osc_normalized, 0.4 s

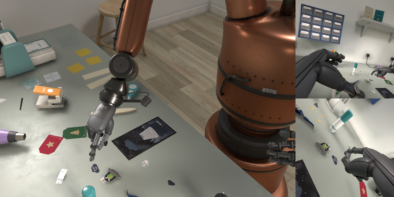R 682 -234 38, 16 0 -99, 99 6 16, 0, tips 28 66 79, 25 92 102, 5 34 53, -8 31 49. L 555 157 191, 10 -94 -33, -93 3 -36, 81, tips 13 10 103, 18 -89 104, 3 -89 105, -11 -90 102. Camera 1056 185 643, -63 -45 -63, -58 81 0

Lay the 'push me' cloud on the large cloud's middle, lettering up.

[0.010, 0.006, -0.182, 0.000, 0.000, 0.000, 1.00, 0.000, 0.000, 0.000, 0.000, 0.000, 0.000, 0.000, 0.000, 0.000, 0.000, 0.000, 0.000, 0.000, 0.000, 0.000, 0.000, 0.000, 0.000, -1.00, 0.000, 0.000, 0.000, 0.000, 0.000, 0.000, 0.000, 0.000, 0.000, 0.000, 0.000, 0.000]
